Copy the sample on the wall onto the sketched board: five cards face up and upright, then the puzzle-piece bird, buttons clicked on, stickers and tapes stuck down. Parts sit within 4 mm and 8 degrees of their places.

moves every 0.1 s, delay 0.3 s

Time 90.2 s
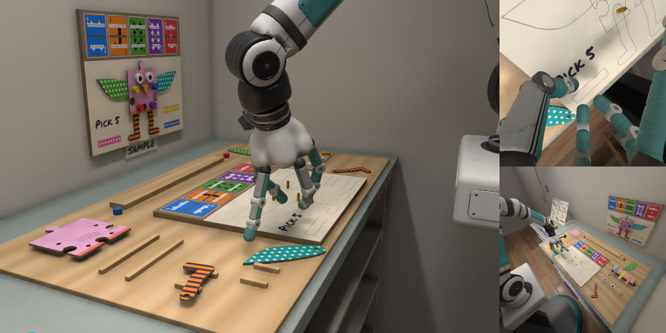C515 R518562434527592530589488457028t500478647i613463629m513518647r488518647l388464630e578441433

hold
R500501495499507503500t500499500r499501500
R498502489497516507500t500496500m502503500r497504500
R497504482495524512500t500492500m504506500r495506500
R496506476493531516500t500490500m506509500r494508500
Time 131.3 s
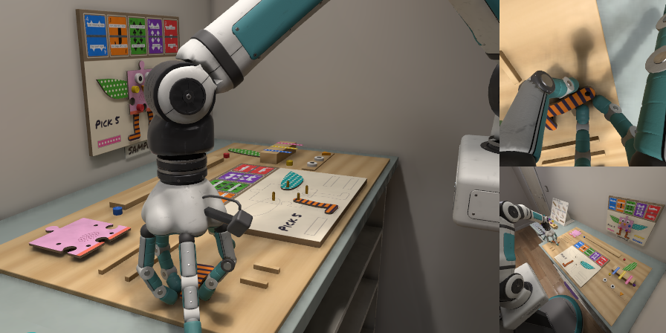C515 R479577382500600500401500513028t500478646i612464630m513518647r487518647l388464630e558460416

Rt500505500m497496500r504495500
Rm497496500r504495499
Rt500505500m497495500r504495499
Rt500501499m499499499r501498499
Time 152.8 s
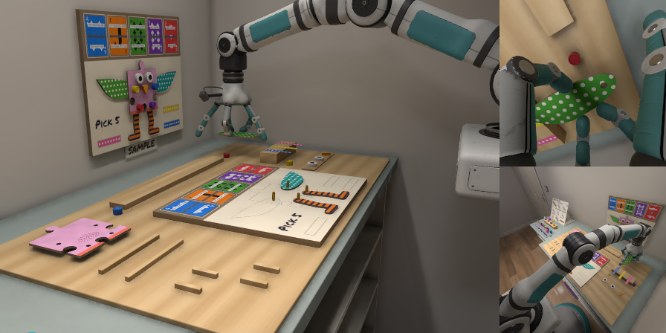C515 R488566573500600500513500599042t500468633i597469641m515521633r483524632l402468640e569476517

R508499457499452500500
R509498457499452500500
R509499458500452500500
R508499458500452500500
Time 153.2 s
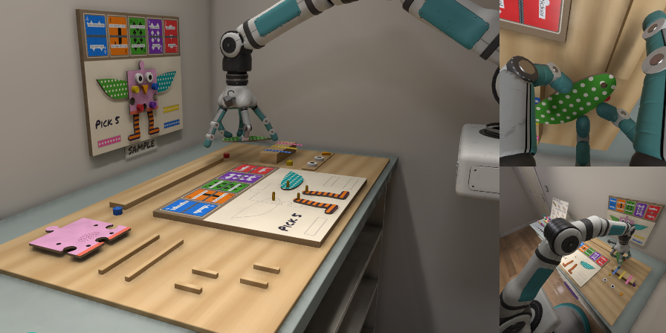C515 R491566554500600500443500582042t500468633i597469641m515521633r483524632l402468640e573463508

R508499458499452499500m500498499r499496499
R509499458499452499500
R509499458500453500500
R508499458500453500500
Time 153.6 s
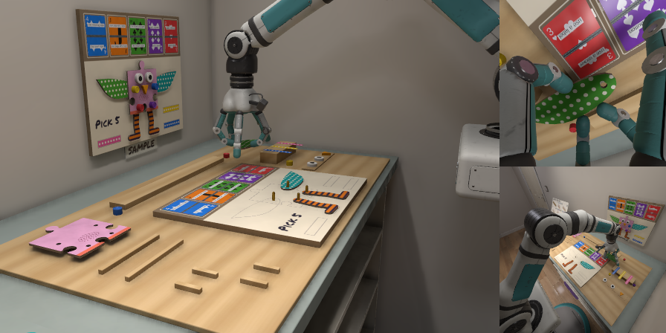C515 R495566535500600500402500522042t500468633i597469641m515521633r483524632l402468640e577455498

R508499458499452500500
R509499459499452500500
R509499459500452500500
R509499458500452500500
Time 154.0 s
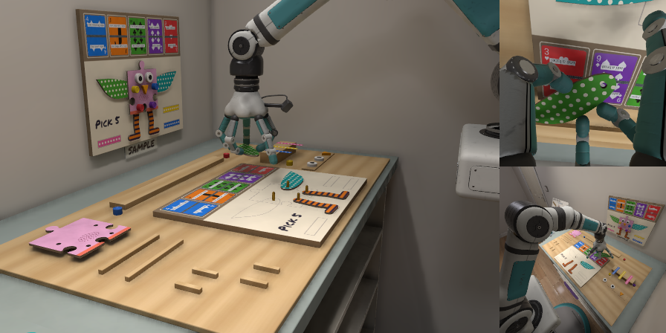C515 R498566516500600500413500451042t500468633i597469641m515521633r482524632l402468640e581450490

R508499458499452500500
R508499458499452499500
R509499458500452500500
R509499458500453500500
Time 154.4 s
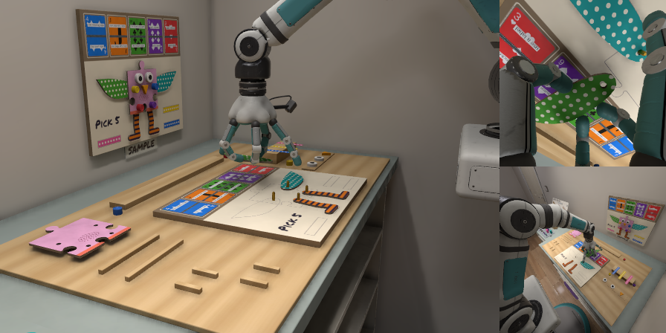C515 R501566497500600500469500405042t500468633i597469641m515521633r482524632l402468640e584446482

R508498459499453500500m501498500
R508499459499452500500
R508500460499454500500
R508504467500463500500
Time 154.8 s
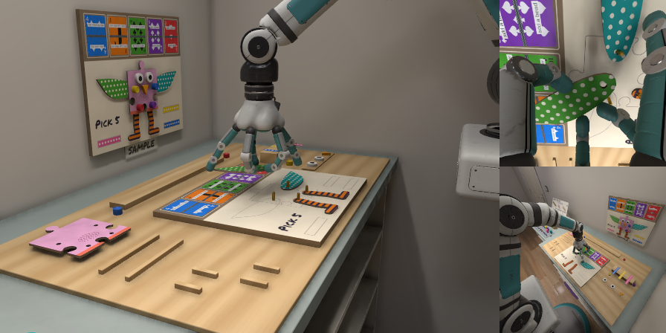C515 R504566478500600500541500409042t500468633i597469641m515521633r482524632l402468640e587444475

R506510477500474500500
R503515488499485500500
R502516497499494500500
R502509500
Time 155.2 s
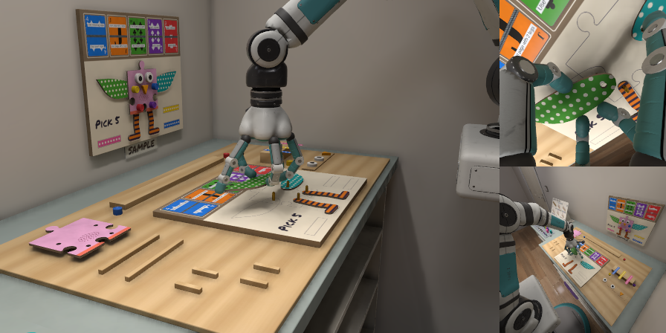C515 R507568463500600501584500446042t500468633i597469641m516520633r482524633l402468640e587443470

R501502500
hold
hold
hold
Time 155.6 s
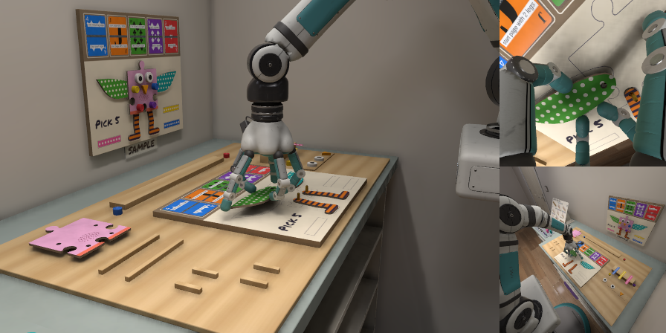C515 R507573462500600500587500450042t500468633i597469641m516520633r482524633l402468640e585445469

hold
R502499501
hold
R501498501
hold
R501499501
hold
R503500500
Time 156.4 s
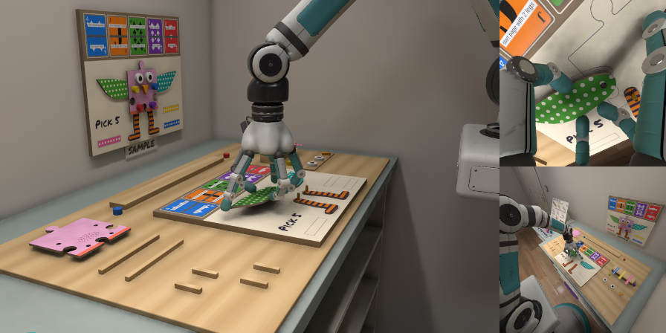C515 R507573462500600500587500450042t500468633i597469641m516520633r482524633l402468640e585445469

R505502500500501500500
R504506500
R502510500
R502511500
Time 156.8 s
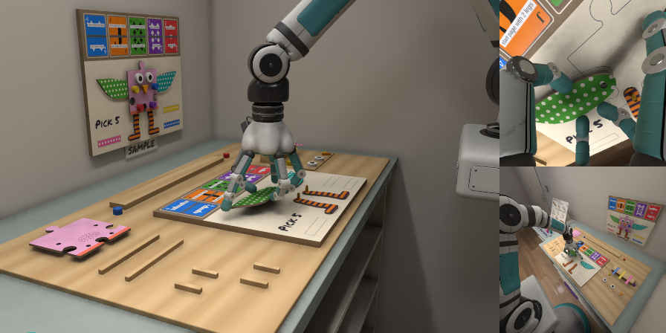C515 R508574462500600500586500450042t500468633i597469641m516520633r482524633l402468640e585445469

R502510500m499500499r501497498
R502507500
hold
hold
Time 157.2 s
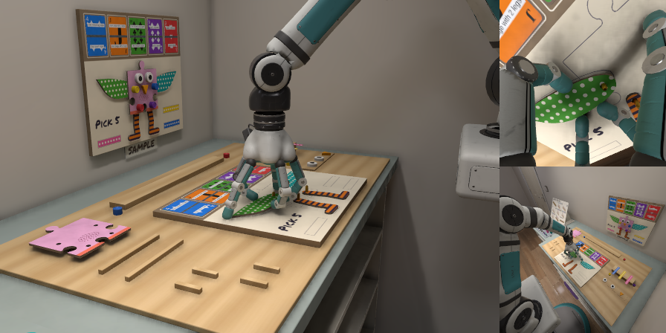C515 R508578462500600500586500449042t500468633i598468640m516520633r482524632l401468640e583446469

R502505501t500502499r500498499
R502504501499500499500t500501500i499500500m500499500r500499500l501500500
R502503501t500500501i499500500m501500500r499500500l501500500
R502502501t500499501i500500501m501501500r499501500l500500501
R502500501t500499500i499500501l501500501
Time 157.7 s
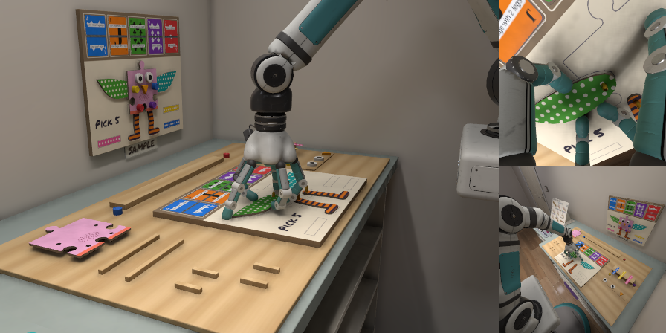C515 R508578462499600501586501449043t500468633i599468640m516520633r482524632l401468640e584446469

R502499501t500499501i499500501m501502500r499502501l501500501
Rt500498503i500501500m502503500r499502503l499500499
Rt500499501i499501500l501500500
hold
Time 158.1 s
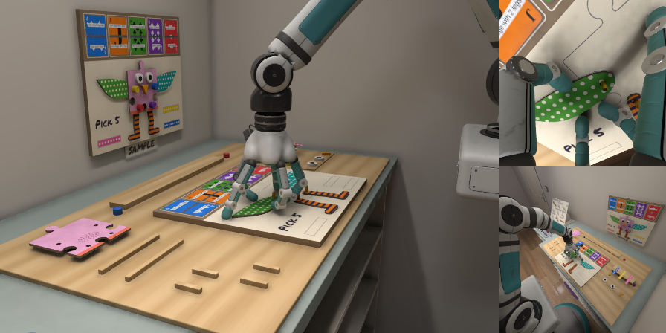C515 R508577462499600500586501449045t500467634i600468639m517521633r481525632l400467639e584446469

Ri498501501l502501501
R501497500
R501488500l503501502
R501478500l502501501
R502473501i507498496m501503501r500501500l493498496
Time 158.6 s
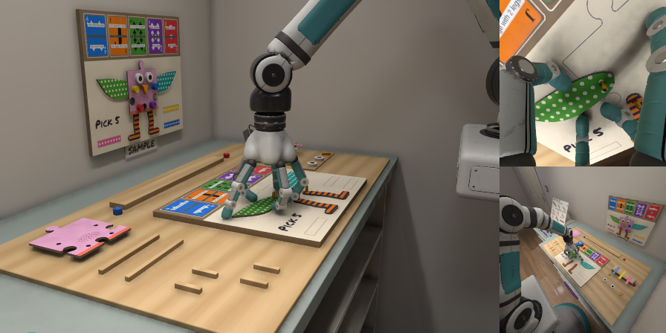C515 R508577462500600500586500449049t500466635i600468639m519524633r480526635l400467639e584446469

R501476501i511496493m502504502l491497494
R501486501i511496492l489497492
R501495500i507497494l493498493
Ri504498496l494498495
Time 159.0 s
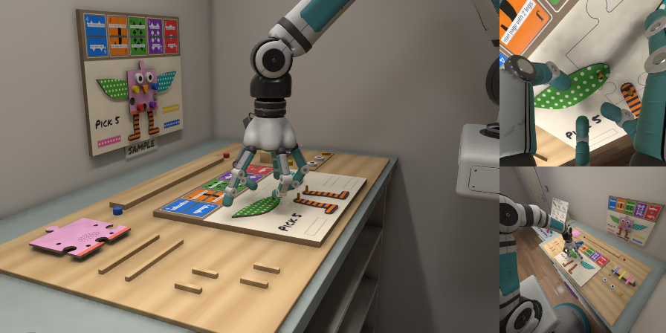C515 R508568462500600500586500449050t500466635i602467638m519525633r480527635l397467638e589442470

hold
Ri502499498
Rt500493505i503499497m504506505r496506505
Rt500476513m514520513r486520513
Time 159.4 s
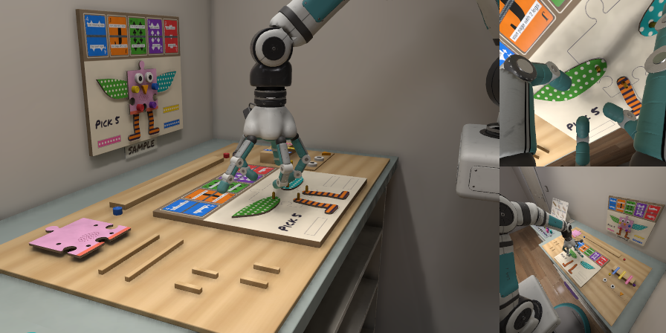C515 R508566462500600500586500449052t500466635i610464631m520528635r480527635l388464630e590442470

Rt500458513m524534513r475534513
Rt500458507m524534507r475534507
Rt500468499m519526499r480527499
Rm511514497
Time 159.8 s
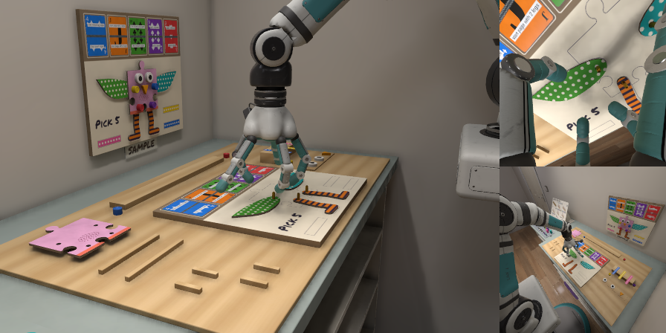C515 R508566462500600500586500449098t500442648i611464631m534546647r467546648l387464629e590442470

Rm505507498
hold
hold
R498498501500508500500t500505500m499498500r501499500
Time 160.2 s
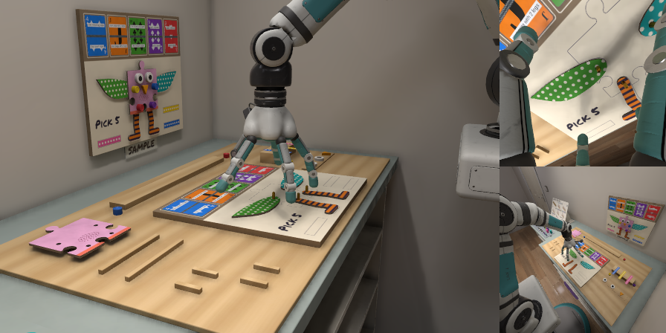C515 R508566462500600500586500449158t500411647i611464631m552572647r448572647l387464629e590442470

R493497502500518500500t500506500m497496500r503496500
R487498502500529500500m497496500
R483499502500539500500t500503500m497496500r502497500
R481499503500545500500m499499500
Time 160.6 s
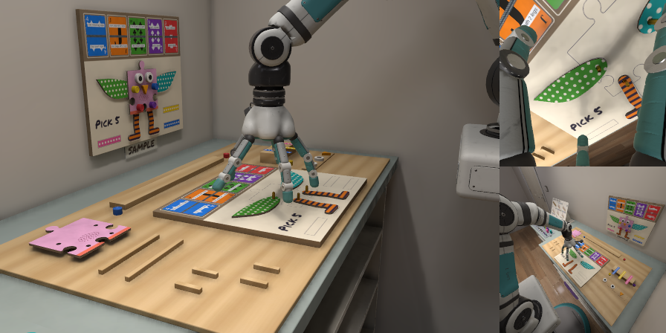C515 R507566463500600500579500438157t500415647i611464631m551571647r449571647l387464630e589443470

R480499503500547500500t500502501i501500499m498498501r502498501l501500501
R479499503500547500500t500499500i502500498m500499500r500500499l500500499
R479499502500547500500t500500499m501500500
R480499502500547500500t500502500i501500498m499498500r501498500l501500500
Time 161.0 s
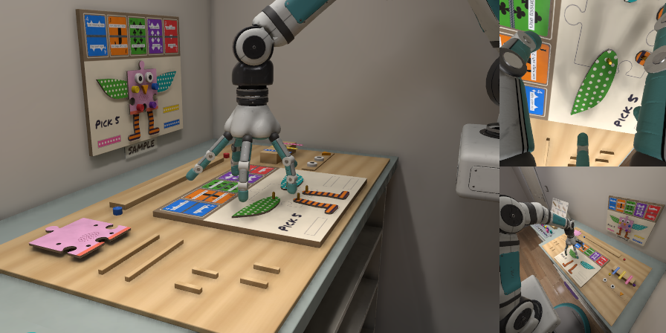C515 R498566463500600500524500403150t500418647i611464631m549567647r451568647l388464630e583447470

R480499503500547501500t500500499i503499497m500500499r500499500l497499498
R480499503500547501500t500502500i503499497m499499500r501498500
R480499503500547500500t500505501i501499499m498498501r503496501l499500499
R479499503500547500500t500501500i504499496m499500500r501500500l498499498
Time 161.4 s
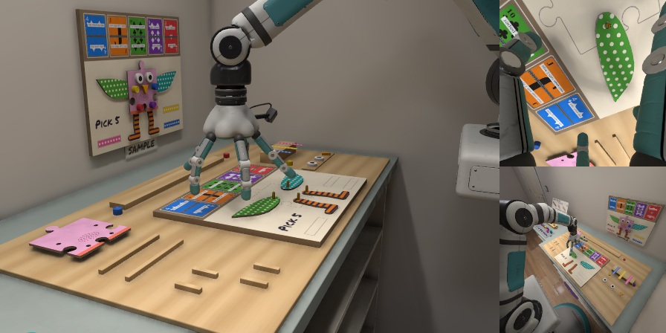C515 R488566464500600500454500411147t500418647i609465633m548566647r452566647l391465633e576452470

R479499503500547500500t500498500i504499496m500501500r500501500
R480499502500547500500m501501499
R480499502500547501500l499500499
R480499503500547501500i504498496
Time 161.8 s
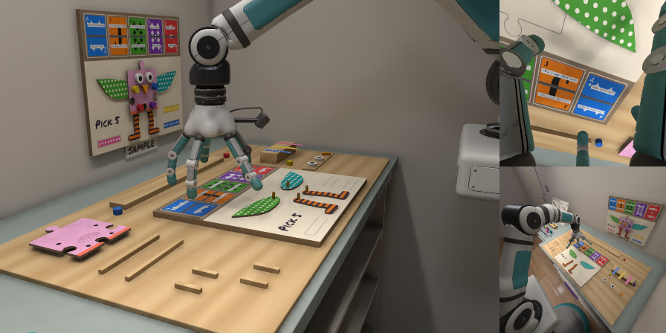C515 R478566466501600500407501464145t500420647i610465632m547565647r453565647l388463630e569458470

R480499503500547500500
R479499503500547500500
R479499503500547500500i502499498
R480498503500547501500i501500499
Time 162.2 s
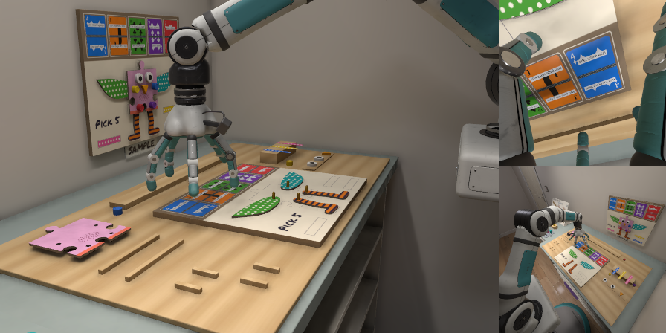C515 R469566467501600500407501535147t500418647i611464631m548566646r453566647l387463629e563465471

R480498502500547501500
R480499502500547500500
R480499503500547500500
R480499503500546501500
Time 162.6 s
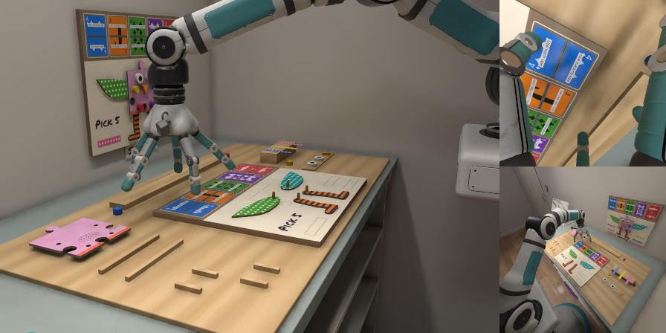C515 R459566468500600500454500589147t500418647i613463629m548566646r453566647l387463629e557474471

R481499502500544501500
R486499502500534500500
R492499502500522500500
R497499501500511500500
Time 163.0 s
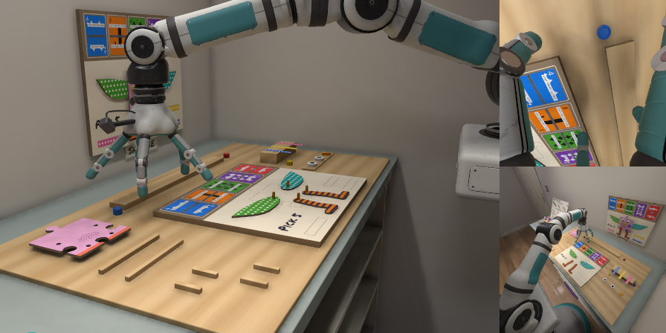C515 R449566468500600499522501597147t500418647i613463629m548566646r453566647l387463629e550488471

hold
hold
hold
R502498501500500501500 B500501500
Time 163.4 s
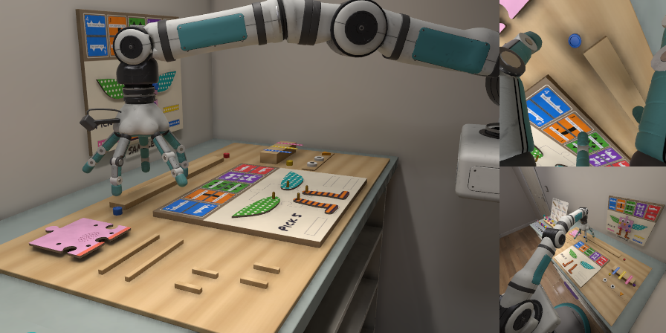C515 R447566469501600499542500591147t500418647i613463629m548566646r453566647l387463629e548495472

B500508500
B500520500
B500533500
R500500497 B500543500
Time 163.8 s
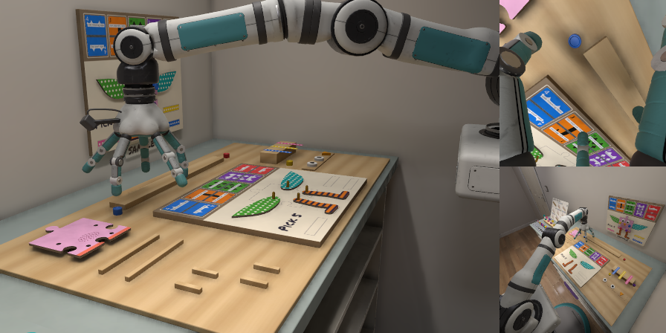C515 R446566468500600499542501591147t500418647i613463629m548566646r453566647l387463629e548494471

B500550500
B499553500
B499552500
B500547500
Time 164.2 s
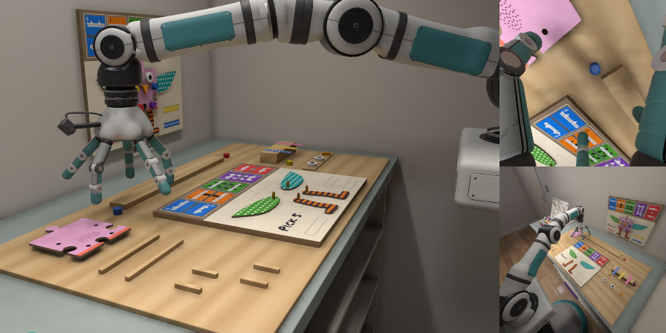C515 R438566451500600499542501591147t500418647i613463629m548566646r453566647l387463629e540494454

R502498502500500500500 B500539501
B500527501
B500513500
hold
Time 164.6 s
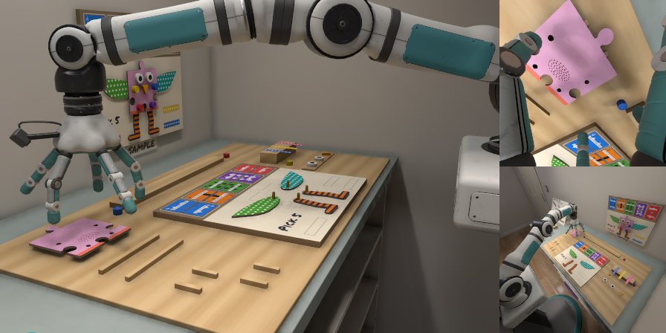C515 R429566432500600500542500591147t500418647i613463629m548566646r453566647l387463629e532494435

hold
hold
R502500498
hold
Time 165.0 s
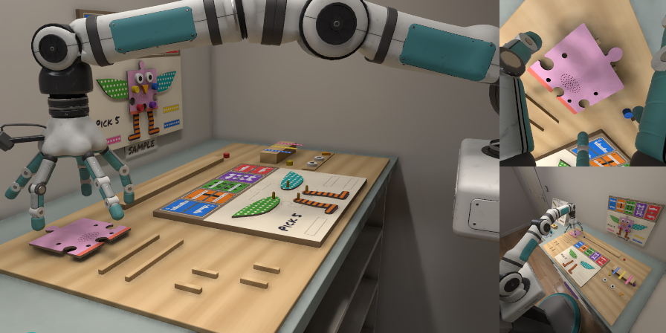C515 R429566430500600499542500591147t500418647i613463629m548566646r453566647l387463629e530494432

hold
hold
R502500501
R502507500
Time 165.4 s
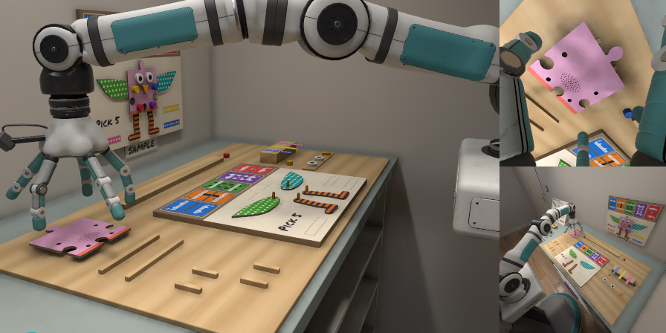C515 R428566429500600500542500591147t500418647i613463629m548566646r453566647l387463629e530494432

R501515500
R501520500
R501520500
R502515500
R502510500
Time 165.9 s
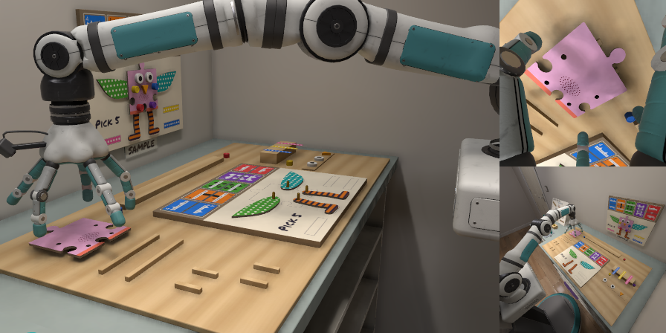C515 R428571429500600500542500591147t500418647i613463629m548566646r453566647l387463629e530497432

R501504500
hold
hold
hold
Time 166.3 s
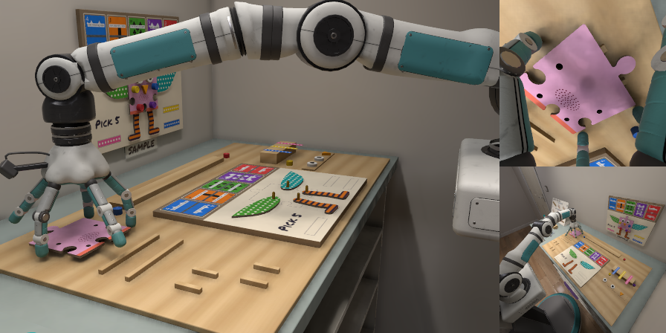C515 R428578429500600500542500591147t500418647i613463629m548566646r453566647l387463629e529499432

hold
hold
R503498501
hold
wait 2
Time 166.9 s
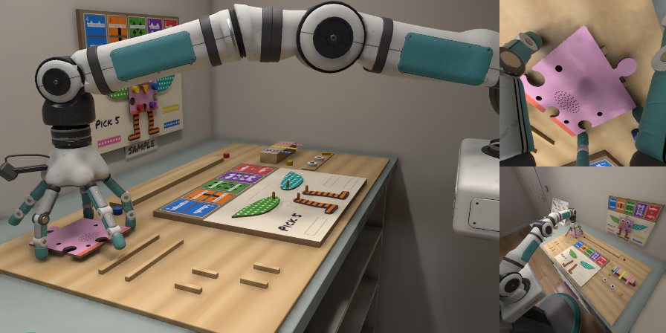C515 R428578429500600500542500591147t500418647i613463629m548566646r453566647l387463629e529498432

Rt500504500m498497500r501498500
Rt500505500m497496500r502497500
Rm497496500r502497500
Rt500503500m497496500r502497500
Rm497496500r502497500
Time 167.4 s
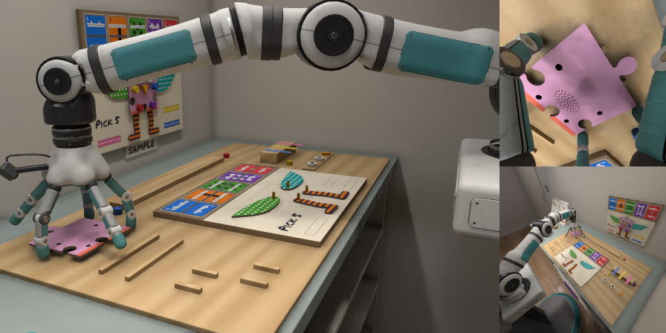C515 R428577429500600500542500591141t500421647i613463629m546563646r454564647l387463629e529498432

Rt500502500m497496501r502497500
Rt500502500m497495501r502497500
Rt500503500m497496500r502497500
Rt500499500m500501500r502497500
Rr502496500
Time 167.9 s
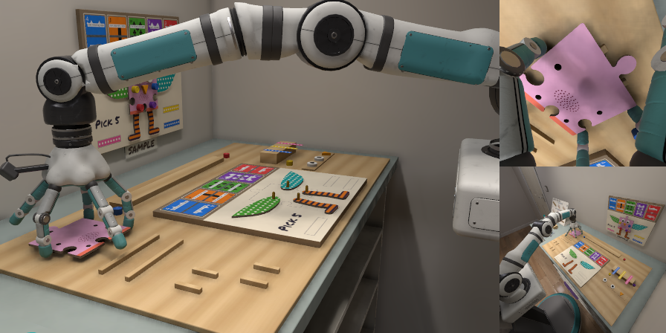C515 R428577429500600500542500591131t500425647i613463629m542558647r457560647l387463629e529498432

Rt500504500i499500501m499498500r501499500l501500501
Rt500509501i495501504m496494501r502497501l505502505
Rt500509501i494502505r502496501l506502505
Rt500509501i494502505m496493501r503494501l506502505
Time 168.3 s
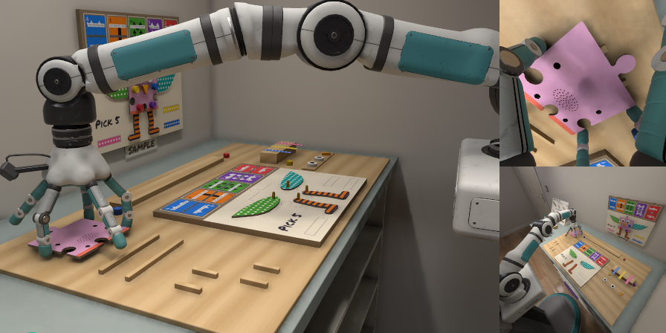C515 R428577429500600500542500591130t500424647i613463629m542558647r458558647l387463629e529498432

Ri494502505m497493500l506502505
Ri494502505l506502505
Ri494502505l506502505
R502494500i494502504l506502504
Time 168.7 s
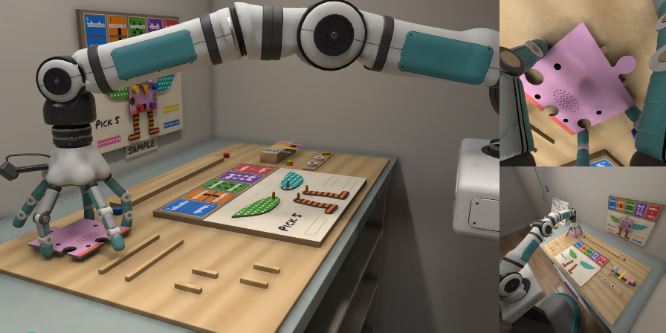C515 R428577429500600500542500591128t500426647i606465635m540557647r458558647l394466635e529498432

R502486500i494502504
R502480501
R504479502i495502503r502494500l504501502
R507481504l505502503
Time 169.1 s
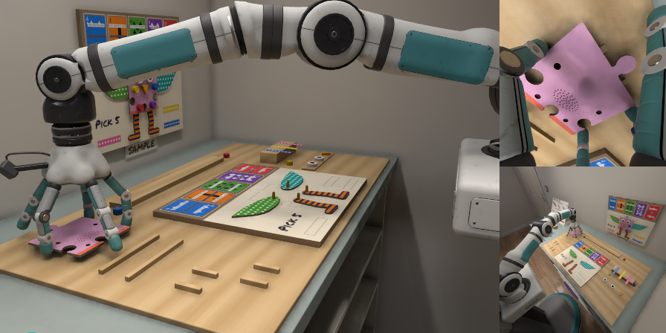C515 R428575429500600500542500591127t500426647i599468640m540557647r458558647l401468641e530497432

R511484506
R519488511i497501501m498494500l504501502
R528493516
R534496520i497501501l502501501
